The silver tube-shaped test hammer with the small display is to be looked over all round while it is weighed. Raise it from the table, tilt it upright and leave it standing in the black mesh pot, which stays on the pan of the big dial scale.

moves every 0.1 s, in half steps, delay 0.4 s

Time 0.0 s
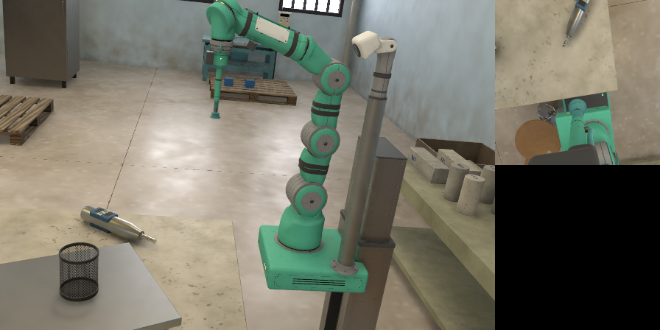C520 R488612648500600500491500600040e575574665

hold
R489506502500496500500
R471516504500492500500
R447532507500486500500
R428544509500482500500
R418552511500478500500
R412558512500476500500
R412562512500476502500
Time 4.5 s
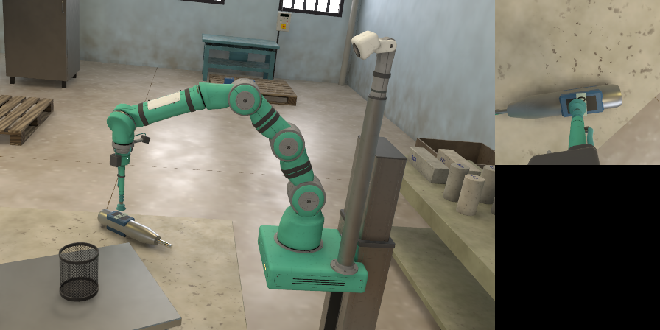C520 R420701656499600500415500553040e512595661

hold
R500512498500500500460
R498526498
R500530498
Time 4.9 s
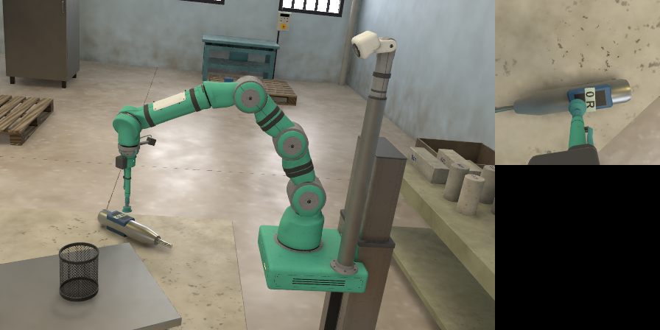C520 R422702655500600500415500553040e513594661

R500524500
R502518500
R502514502
R500506500
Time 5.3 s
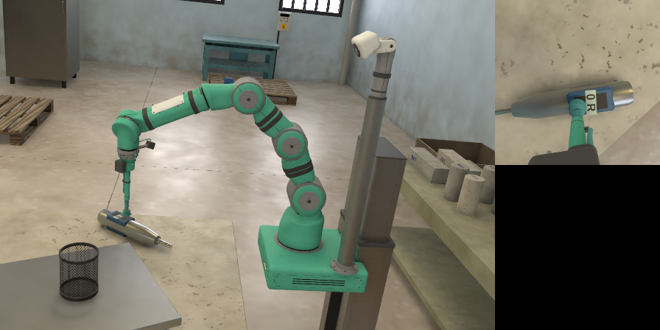C520 R422706655500600500415500553000e511595660

hold
hold
R500496500
R500482502
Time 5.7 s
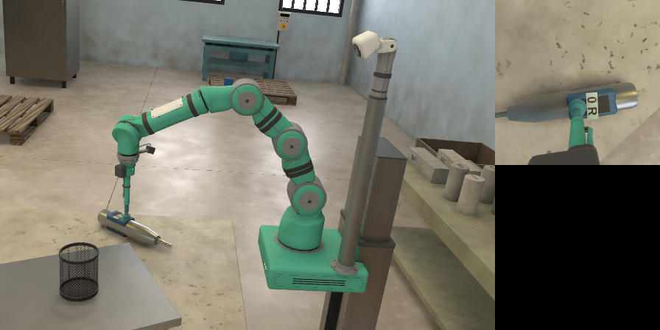C520 R422709655500600500415500553000e511596660

R500460502
R498436502
R496428499
R498426500
R498438502
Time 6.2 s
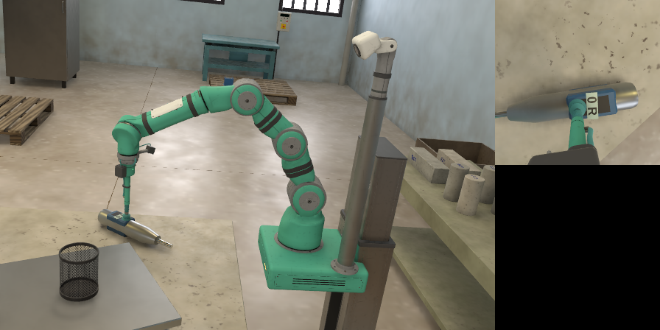C520 R422708655501600500415501553000e511596660

R498456502
R500478500
hold
R500492500
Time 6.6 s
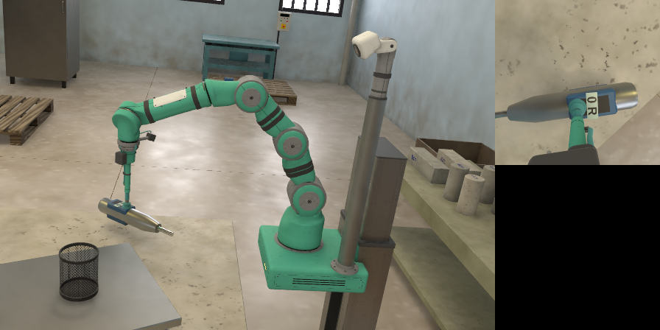C520 R422694655500600500415500553000e515592661

hold
hold
hold
R498494502
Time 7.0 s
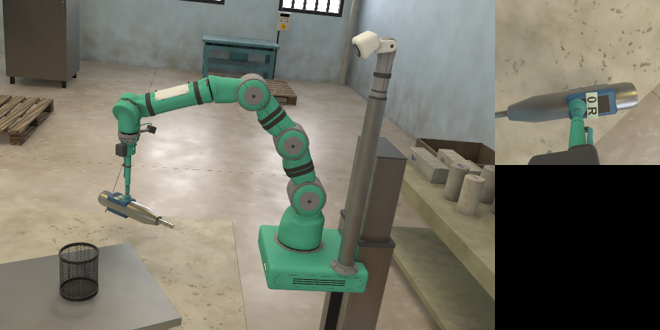C520 R422691655500600500415500553000e515592661

hold
R498494502
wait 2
R500470498501496504500
R500446498506492509500
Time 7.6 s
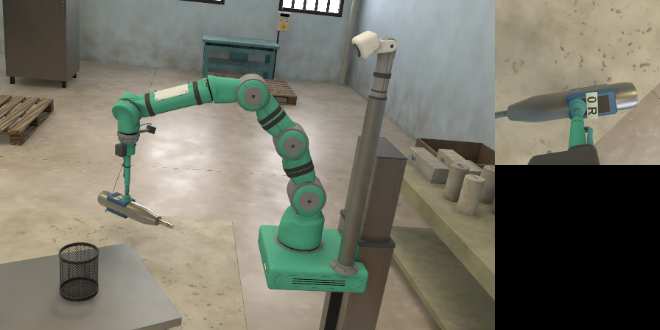C520 R422691655500600500415500553000e515592661

R501418494509490516500
R501406486510488521500
R501394478511484523500
R502390470511482525500
R502392460511484525500
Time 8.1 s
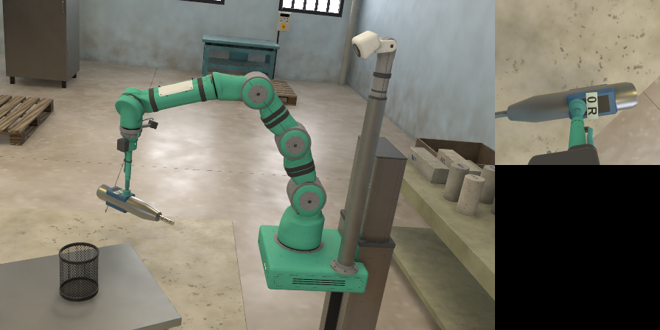C520 R422682654493600504413492549000e521588660

R502396451509484526500
R502402443509484526500
R501404439509482526500
R502410433507482526500
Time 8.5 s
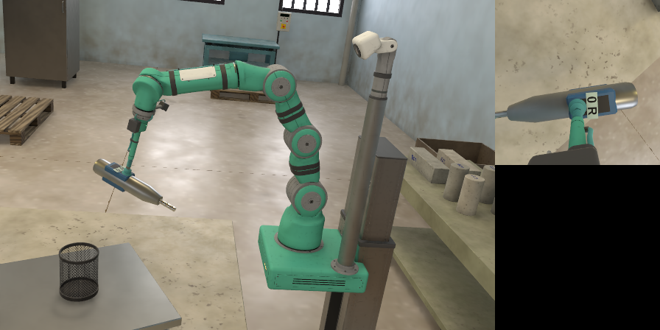C520 R422660648473596511412471536000e537581658

R501418429505482526500
R502422423504482528500
R503424419504482529500
R504428415504484529500
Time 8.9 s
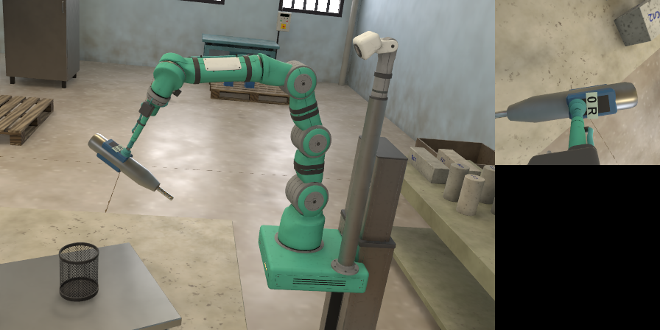C520 R423640634452587513416451522000e550577657

R504434413502484527500
R503440409502482527500
R503442409502480529500
R504444405500482531500
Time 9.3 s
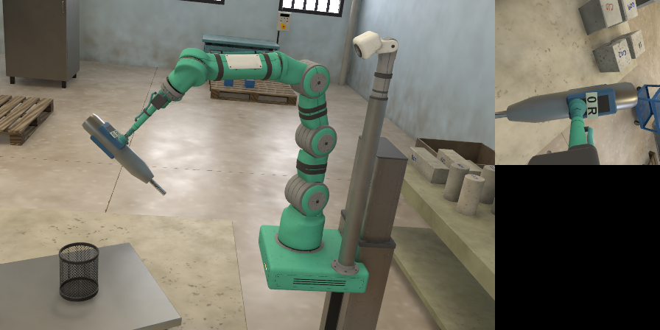C520 R425625615433574509427433510000e558576657

R504448405498482530500
R504454403498482530500
R505456401498482530500
R503458398498482530500
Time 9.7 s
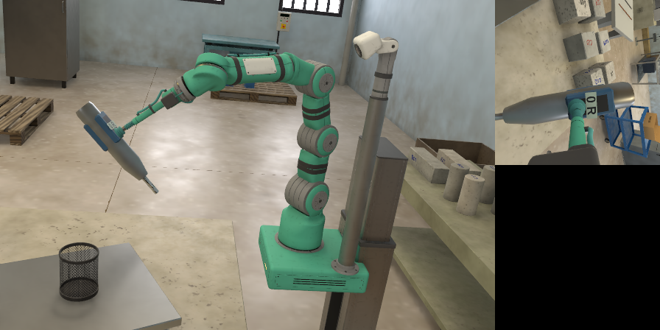C520 R426613594419558500442419500000e561576656

R503464398496482530500
R503466398494482529500
R504468396494482529500
R504472396494482529500
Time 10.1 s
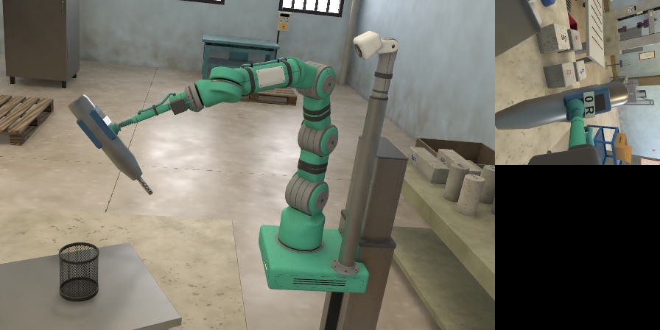C520 R427604572409539488461408495000e560577653

R504474396492482529500e482512461
R504476396492482529500e479514457
R504480396492484529500e476520450
R504484396490484529500
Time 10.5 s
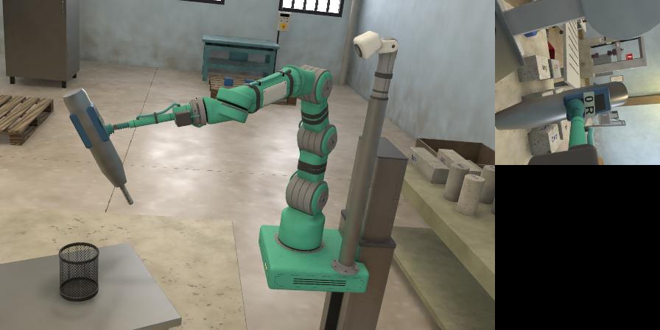C520 R429598548405518474483402496000e557580646

R502486396488484528500
R502488404489488522500
R500490414493492515500
R499490436
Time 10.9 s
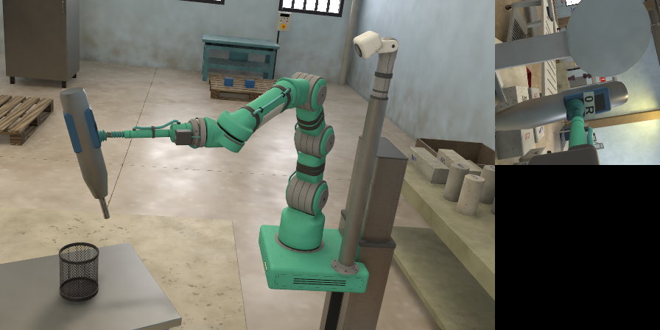C520 R431595524408496462503400502000e551584634

R498488461
R495488485
hold
hold
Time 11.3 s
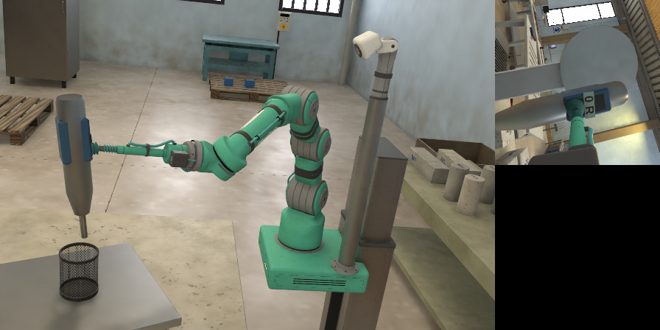C520 R432595505411486456513401507000e546591621

R497494503499500504500
R498494502499500506500
hold
hold
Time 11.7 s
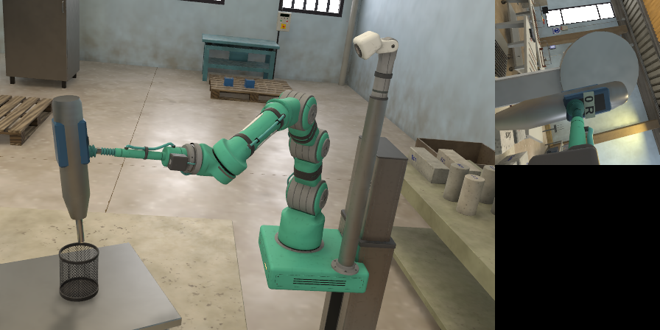C520 R432594502411485456513401507000e545592619

hold
hold
R495492503
hold
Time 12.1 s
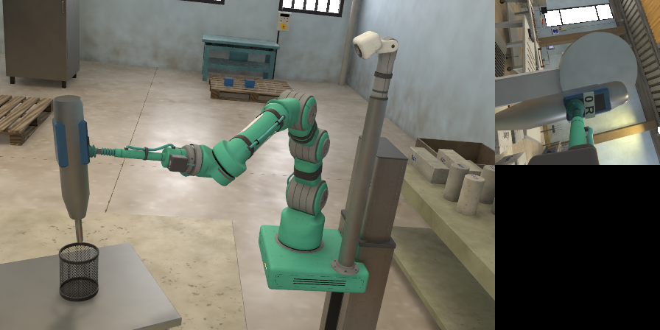C520 R432594502412484456514401507000e545593619

R495492503
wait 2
R498514500497500503500
R500536500
R498558500497498503500
R498562500
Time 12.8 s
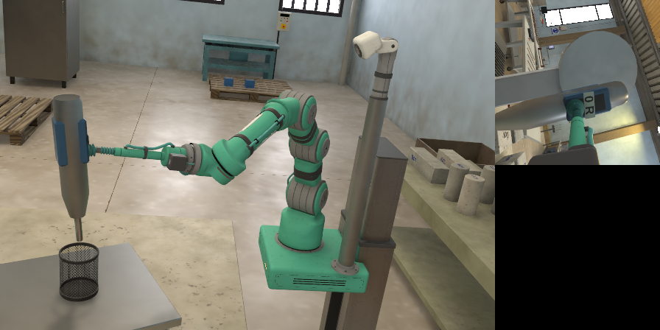C520 R431594503412484456514401507000e545592620

R498568502
R500566502
R498556502
R498544502
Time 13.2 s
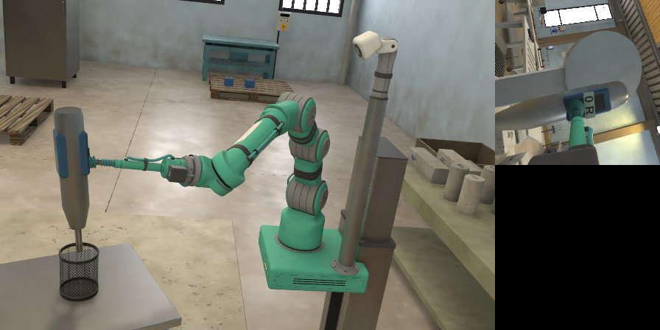C520 R432604502412483456515402509000e544595618

R498534502
R498524502
R498518502
R498520502
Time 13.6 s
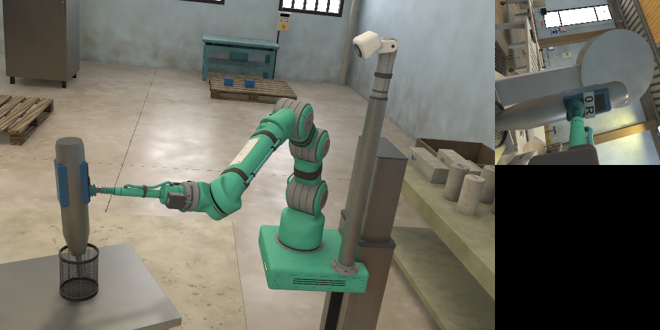C520 R432618502412483456515401509000e543599615

R498520502
R496522499
R496516499
hold
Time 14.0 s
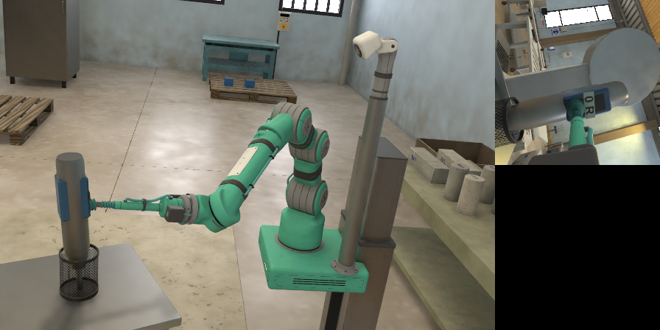C520 R432624503412483456515401509000e542600614

hold
hold
R496506501500500500530
hold
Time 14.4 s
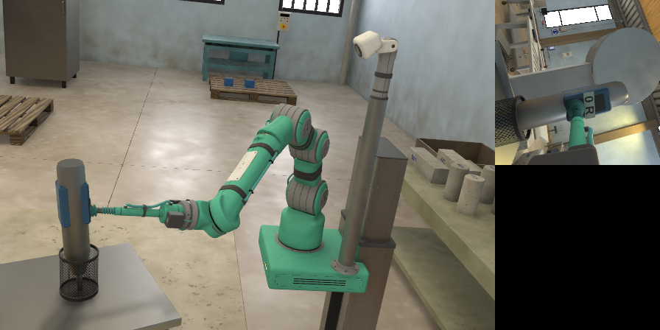C520 R432628503412483456515401509000e542601613

hold
R498500500
hold
hold
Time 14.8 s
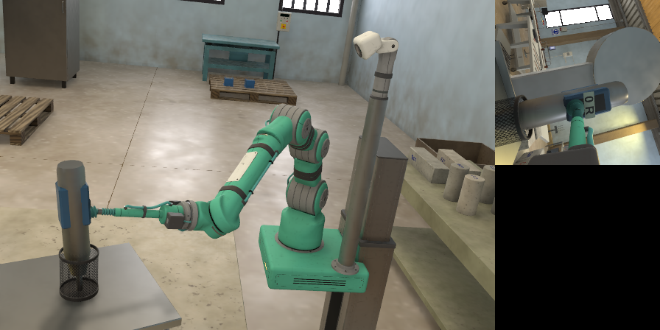C520 R432628503412484456514401508000e542601613

hold
R499498504
hold
R505496505
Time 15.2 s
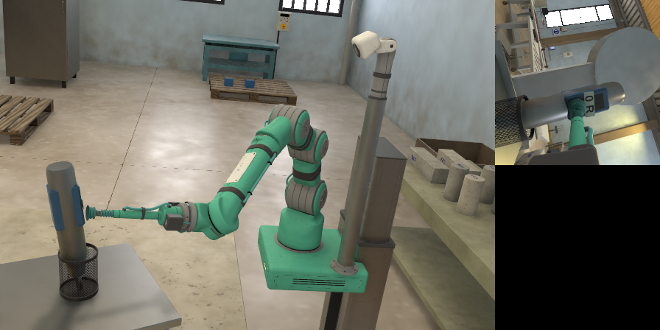C520 R432629502412483456515401508040e542601613

R512496509
R525494516
R537494520
R551492527
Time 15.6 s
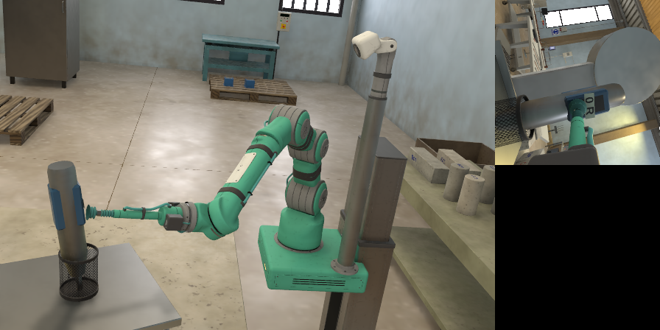C520 R432629502412483456515401508040e542601613

R564490534
R566490535
R563490532
R551492527
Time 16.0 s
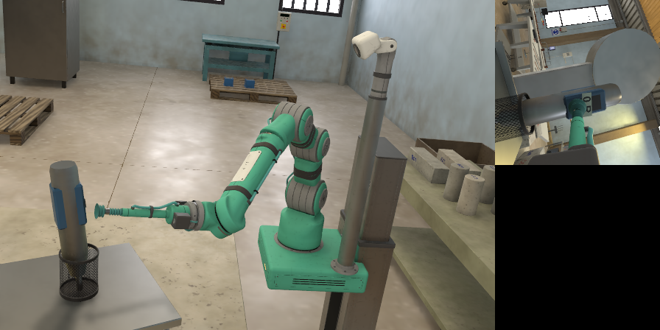C520 R438628506412483455515401508040e546598618

R538494522
R521496515
hold
hold
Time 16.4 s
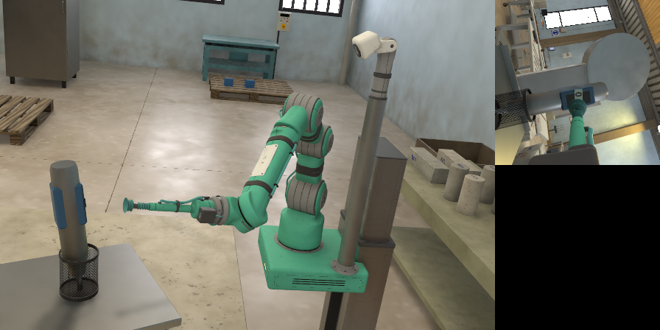C520 R453627513412483455515401508040e554593625

hold
hold
R502496502
hold
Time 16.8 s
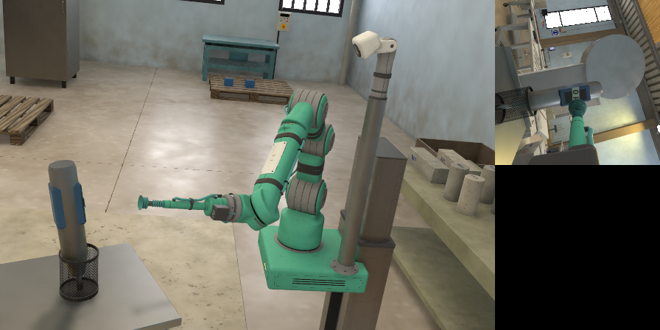C520 R457626515412483456515401508040e555592627

hold
hold
hold
R502498502
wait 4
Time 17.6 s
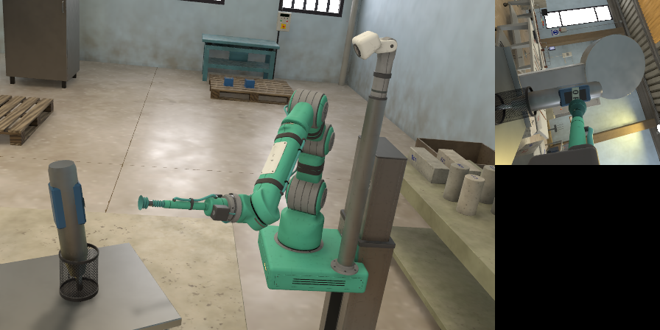C520 R457626515412483456515401508040e555592627

hold
hold
hold
hold
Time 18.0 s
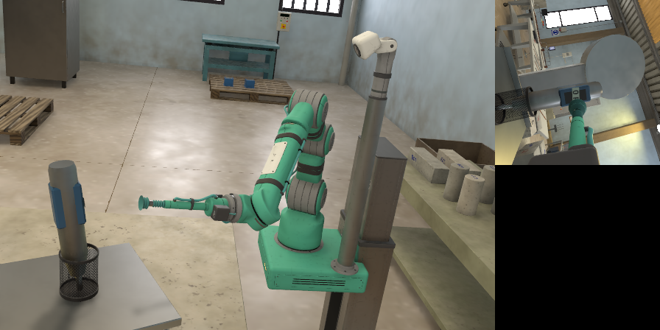C520 R457626515412483456515401508040e555592627

hold
hold
hold
hold
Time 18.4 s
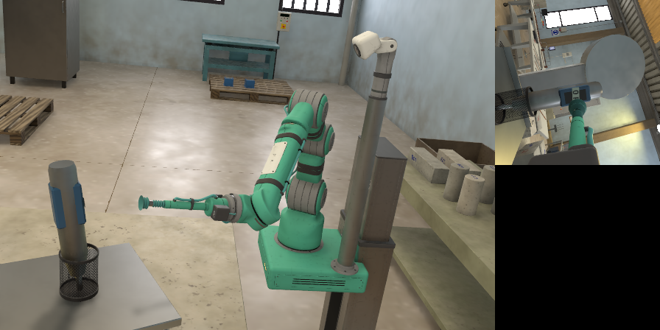C520 R457626515412483456515401508040e555592627

done
